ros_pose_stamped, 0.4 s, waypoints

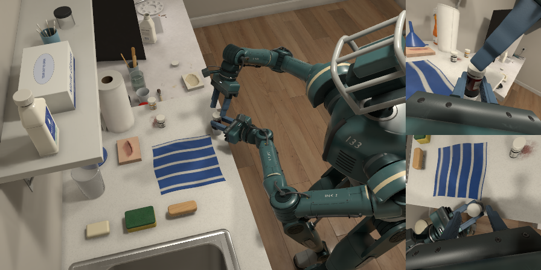R 418 -338 124, 36 27 -89, 32 -94 -15, 56. L 426 -332 70, 63 -76 -14, -77 -64 -1, 28. Camera 633 722 1196, -9 -66 -74, -97 21 -7
right_pose: {position: {x: 0.4180, y: -0.3381, z: 0.1245}, orientation: {x: -0.962, y: -0.141, z: -0.205, w: 0.109}}
right_gripper: {position: 0.0564}
left_pose: {position: {x: 0.4265, y: -0.3321, z: 0.0700}, orientation: {x: 0.681, y: -0.324, z: 0.595, w: 0.278}}
left_gripper: {position: 0.0281}

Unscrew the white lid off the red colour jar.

right_pose: {position: {x: 0.4204, y: -0.3365, z: 0.1265}, orientation: {x: -0.955, y: 0.255, z: -0.098, w: 0.120}}
left_pose: {position: {x: 0.4253, y: -0.3318, z: 0.0699}, orientation: {x: 0.680, y: -0.322, z: 0.595, w: 0.281}}
left_gripper: {position: 0.0005}
